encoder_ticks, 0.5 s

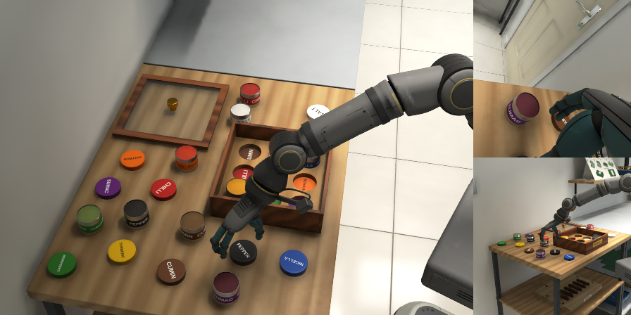R joints -16 41 27 80 1 29 -32, 489 371 915, 0 0 -100, 46 89 -1, 69, tips 13 -2 104, 18 80 105, 4 80 105. Torso joints 517. Base. Camera 97 966 1887, 39 -58 -72, -83 -55 -1
1867,2517,2356,2961,2061,2381,1687,69,13,-2,104,18,80,105,4,80,105,517,0,0,2048

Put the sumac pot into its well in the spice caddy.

1722,2622,2283,2830,2017,2369,1791,68,13,-1,104,18,79,105,4,80,105,517,0,0,2048
